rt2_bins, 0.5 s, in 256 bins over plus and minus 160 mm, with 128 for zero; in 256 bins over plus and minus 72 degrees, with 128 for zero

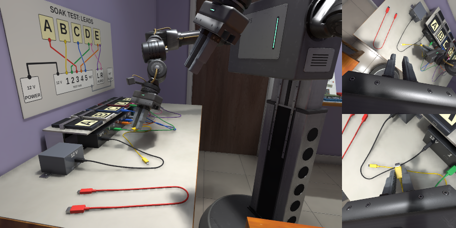R 591 -23 85, 43 27 -86, 52 -85 -1, 15. L 503 234 304, 39 -29 -88, 0 -95 31, 17. Base. Camera 685 626 321, -31 -91 -29, -95 32 2

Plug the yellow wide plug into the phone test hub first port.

0 149 91 124 128 128 74 228 128 128 128 128 128 128 215 128 128 128
